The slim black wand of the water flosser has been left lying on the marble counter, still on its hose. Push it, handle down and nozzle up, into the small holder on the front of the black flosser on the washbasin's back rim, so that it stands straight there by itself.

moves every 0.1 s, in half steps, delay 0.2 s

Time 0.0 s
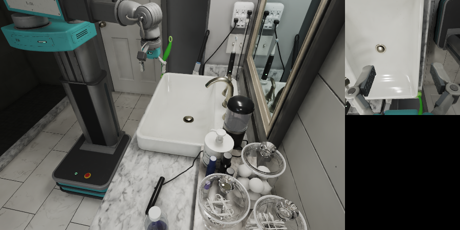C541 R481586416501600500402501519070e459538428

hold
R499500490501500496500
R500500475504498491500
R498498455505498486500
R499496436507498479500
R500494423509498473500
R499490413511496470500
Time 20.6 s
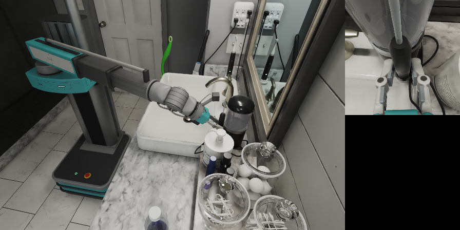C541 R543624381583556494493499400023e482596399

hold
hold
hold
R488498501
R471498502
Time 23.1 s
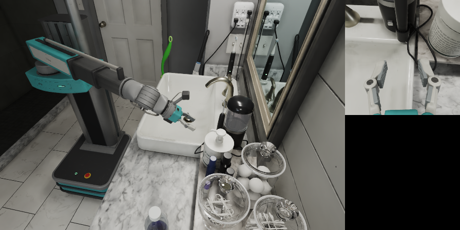C541 R518623383582556494493499400042e458596402

done
